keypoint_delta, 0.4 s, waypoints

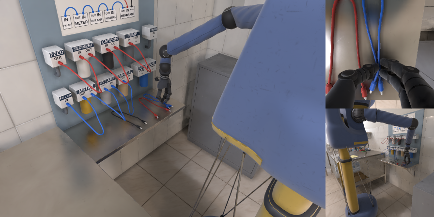R 41 856 1327, 0 100 0, 72 0 70, 0, tips 0 -13 177, 15 10 179, -15 10 179. Base. Camera 1644, 3 57 82, 100 -4 0

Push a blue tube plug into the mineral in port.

R499465500501501500501501500t500509496i500492497m500493497 B500500500
